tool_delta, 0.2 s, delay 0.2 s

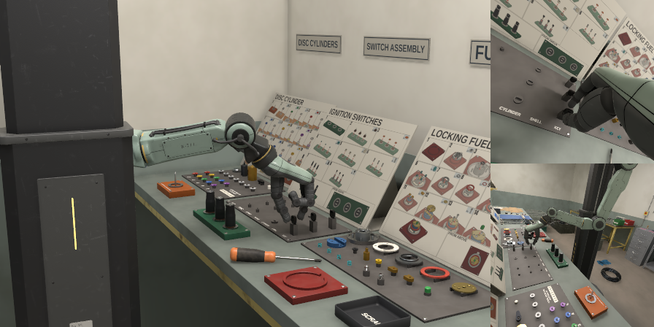R 117 469 1512, 7 100 2, 96 -7 25, 6, tips 20 38 149, 21 74 150, 8 52 90, -13 49 80. Base. Camera 1347, 0 22 98, 100 1 0

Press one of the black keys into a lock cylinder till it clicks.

R500500503500500500499t500503500i500498500m500500500r500500500 B500500500
